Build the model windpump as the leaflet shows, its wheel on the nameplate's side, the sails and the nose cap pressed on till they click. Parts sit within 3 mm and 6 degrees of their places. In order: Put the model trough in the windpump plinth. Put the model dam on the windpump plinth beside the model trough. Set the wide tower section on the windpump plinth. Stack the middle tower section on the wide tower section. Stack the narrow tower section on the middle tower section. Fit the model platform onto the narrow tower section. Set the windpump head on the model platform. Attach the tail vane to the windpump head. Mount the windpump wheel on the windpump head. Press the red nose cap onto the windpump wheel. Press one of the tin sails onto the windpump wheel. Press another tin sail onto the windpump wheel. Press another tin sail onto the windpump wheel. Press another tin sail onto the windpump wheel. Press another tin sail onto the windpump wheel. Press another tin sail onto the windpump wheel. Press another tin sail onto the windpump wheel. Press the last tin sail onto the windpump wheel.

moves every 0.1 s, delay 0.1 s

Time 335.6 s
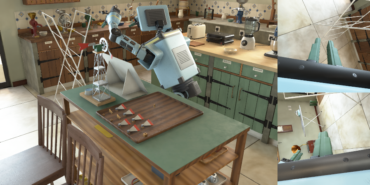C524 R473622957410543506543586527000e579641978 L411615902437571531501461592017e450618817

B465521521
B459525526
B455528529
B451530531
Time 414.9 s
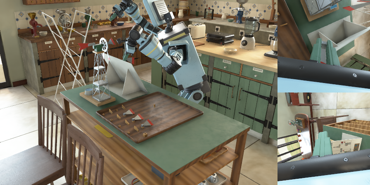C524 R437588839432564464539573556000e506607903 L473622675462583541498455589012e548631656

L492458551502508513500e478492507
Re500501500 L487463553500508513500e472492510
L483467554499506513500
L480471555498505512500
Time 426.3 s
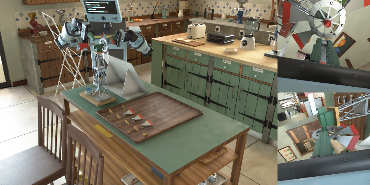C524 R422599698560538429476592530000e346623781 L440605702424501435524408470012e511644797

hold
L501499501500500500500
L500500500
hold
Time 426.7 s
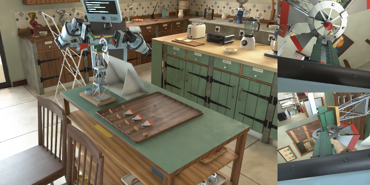C524 R423599698560538430476592530000e346623781 L440605701424501435525408470012e511644797

hold
R509504494499500499500 L498499498
R518508488 L496499497500501500500
R521511486500501499500 L494499496
R518509488 L495500495
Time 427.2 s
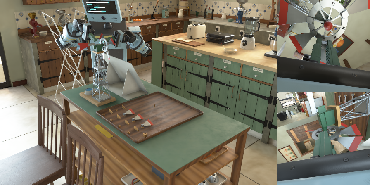C524 R426600695560537429477593529000e349623780 L439605701423501436525408470012e509643797

R510506494 L494500495499501499500
L494500496
R499500500 L496500498500500500500
hold
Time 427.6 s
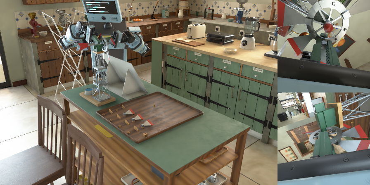C524 R431603692560537429478593529000e354624779 L436605699423501437524408470012e506641796

hold
hold
R501499501
R502499501 L499499499
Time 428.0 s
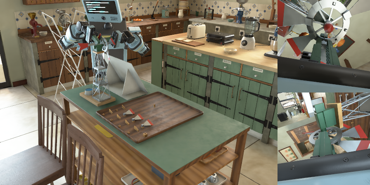C524 R431603692560537429478593530000e354624779 L436605698423501436524408470012e506641796

R502499501501500500500 L497499497
R502500501 L495500496
L495500496
L497499497
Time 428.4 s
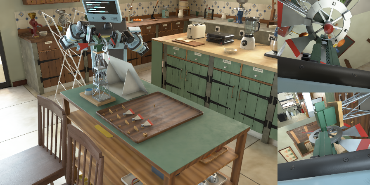C524 R432603693560537429478593530000e354623779 L435605697423501436524408470012e503640795

R501500501
hold
hold
L499501500
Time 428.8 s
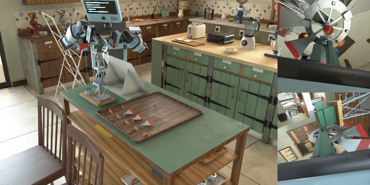C524 R432603693560537429478593530000e354623779 L434605697423501436524408470012e503640795

L499501499
R504500503 L496500497
R508500506 L494500495
R511500509 L493500495
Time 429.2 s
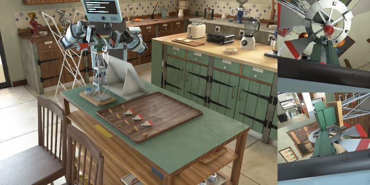C524 R432603693558537428479593531000e354623779 L434605696423501437524408470012e502639795

R513500510 L493500495
R513499510 L493500495
R512500510500496500500
R509500507 L494500497
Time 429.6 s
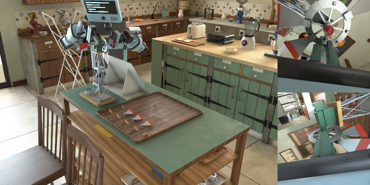C524 R432603693557537427479593530000e354623779 L434605696422501437524408470012e502639795

R505500504 L496500499
R502500502 L498500500
R500500499 L500500501
R498500498 L501500502
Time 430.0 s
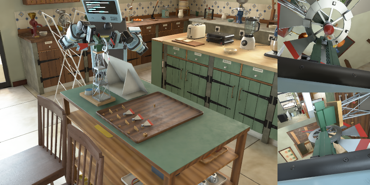C524 R432603693559537429478593530000e354623779 L434605696423501436524408470012e502640795

R497500497 L503500503
hold
hold
hold
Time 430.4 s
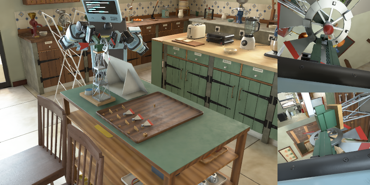C524 R431603692560537429478593530000e354623779 L435605697423501436524408470012e503640795

hold
hold
hold
L501499501
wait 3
L499500499
L498500498500500500510
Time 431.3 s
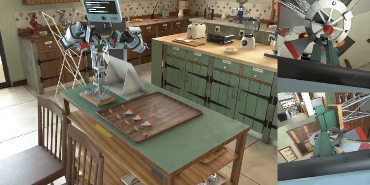C524 R431603692560537429478593530000e354623779 L435605697423501436524408470012e504640795

L498500499500500500505
L499500500
hold
hold
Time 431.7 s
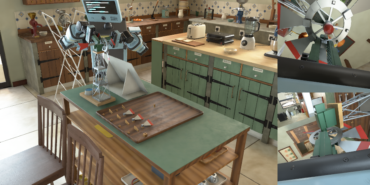C524 R431603692560537429478593530000e354623779 L434605697423501436524408470017e503640795

hold
R498499501 L501500501
R491495507 L507500506
R483491514 L515500513500500499500
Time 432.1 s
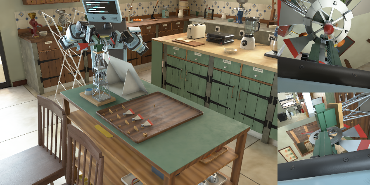C524 R431603692560537429478593530000e353623779 L435605697423501436524408470017e504641796

R476489519502499500500 L525499520499500496500
R473489523504497500500 L531498527498499491500
R472489532505493502500 L538497533498498482500
R473490543505491506500 L543494537497497473500
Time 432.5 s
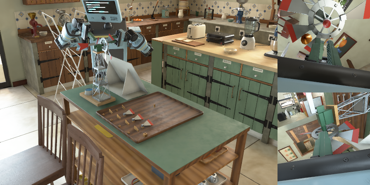C524 R420598701562540432477592532000e341623782 L446604707424507435516405472017e521641800

R481493552501491512500 L545491539495497469500
R492497555496492517500 L545492539494497467500
R501502545494494517500 L545493539494498466500
R504503531494497514500 L544492539495499466500
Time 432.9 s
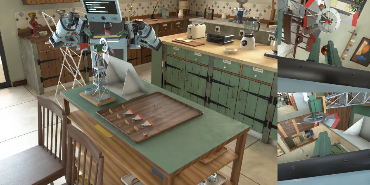C524 R414596723561550439456586527000e331619786 L465601723437534430473406479017e539630810

R504503515497499509500 L544491541495499466500
R501501505 L543489543495499467500
L541487544496499468500
R500500500 L537486543497499469500
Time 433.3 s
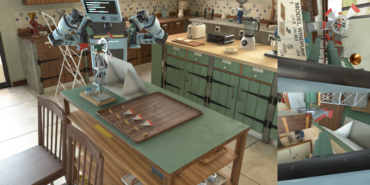C524 R415597729556554437447582523000e331618787 L484597741460553425432428485017e549619821

L529486537498499475500
L519488527499499483500
L509493514500500491500
L503497505
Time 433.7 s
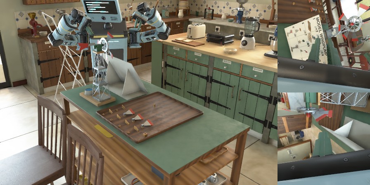C524 R415597729556554437447582523000e331618787 L495592754479560423413452486017e552613827

L501500500
hold
hold
B499501497
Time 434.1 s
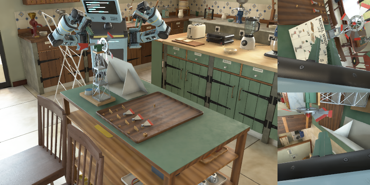C524 R415597729556554437447582523000e331618787 L495591755480561423413454486017e552612827

B497503492
B496506486
B494509480
B492511474
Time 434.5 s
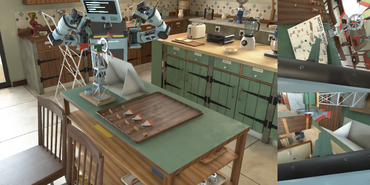C524 R412597731555554436448582524000e330618792 L493591754477561424412454489017e552612824

B490513468
B489515462
B488518457
B487520453
